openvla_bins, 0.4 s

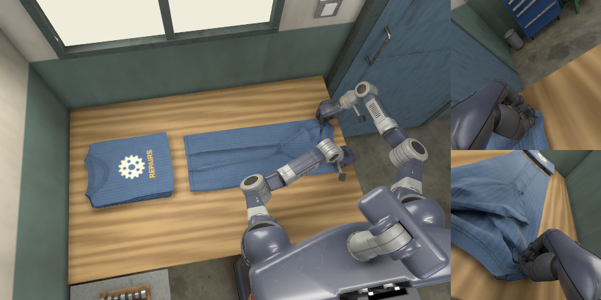R 440 -129 1468, -2 39 92, -100 7 -5, 0, tips 15 42 125, 21 54 126, 2 49 125, -13 47 122, -28 49 109. L 484 68 1389, -1 39 92, -96 24 -11, 0, tips 15 -33 123, 21 -45 124, 4 -46 125, -13 -47 122, -28 -49 109. Base. Camera 1314, 2 -39 -92

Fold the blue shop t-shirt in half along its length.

128 125 121 128 128 128 0 128 128 128 128 128 128 128 128 128 128 128 128 128 128 128 128 125 121 128 128 128 0 128 128 128 128 128 128 128 128 128 128 128 128 128 128 128 128 128 128
